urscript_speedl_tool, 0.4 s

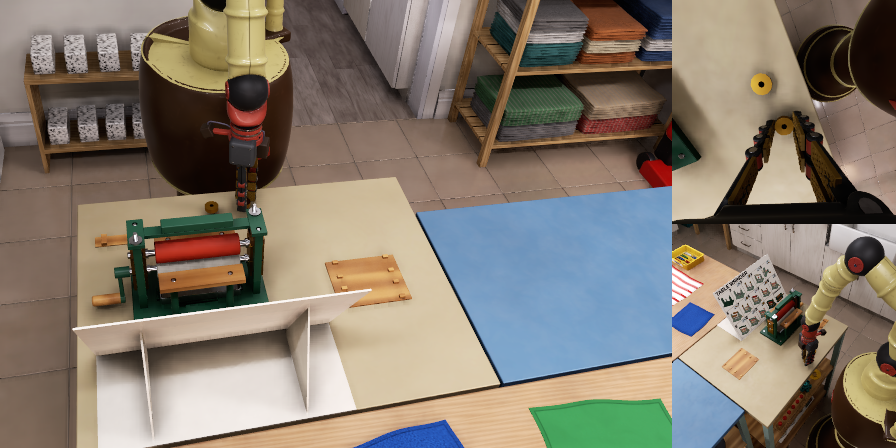R -96 991 1137, -1 100 1, 10 0 99, 28. Base. Camera 1017, 7 68 73, 99 -11 0

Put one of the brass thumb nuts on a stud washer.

speedl(in_tool([-0.002, -0.009, -0.050, -0.01, 0.00, -0.08]), a=5)
rq_move(228)
set_base([0.000, 0.000, 0.000])
